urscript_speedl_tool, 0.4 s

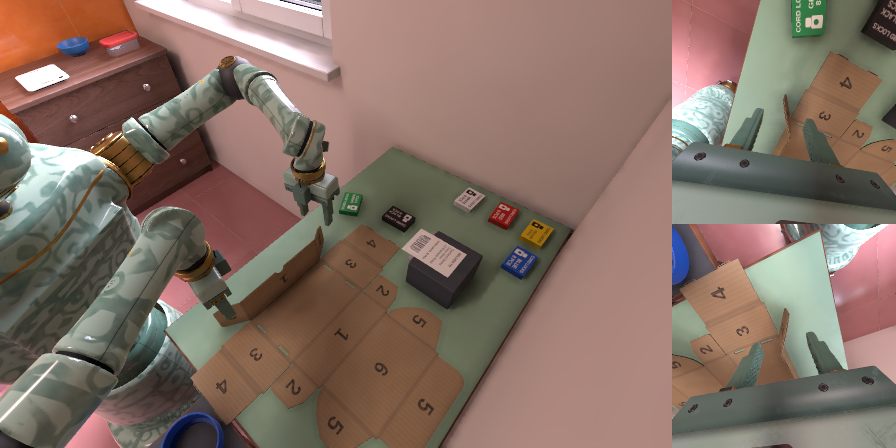R -257 582 328, 2 100 3, -62 -1 79, 61. L -79 580 539, 1 100 0, 85 -1 -52, 56. Base. Camera 686, -4 75 66, 100 6 0

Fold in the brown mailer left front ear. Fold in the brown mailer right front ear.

speedl(in_tool([0.042, 0.029, 0.002, 0.02, 0.09, 0.12]), a=5) # right
rq_move(127) # right
speedl(in_tool([0.022, -0.001, 0.001, 0.03, -0.01, -0.02]), a=5) # left
rq_move(125) # left
set_base([0.000, 0.000, 0.000])
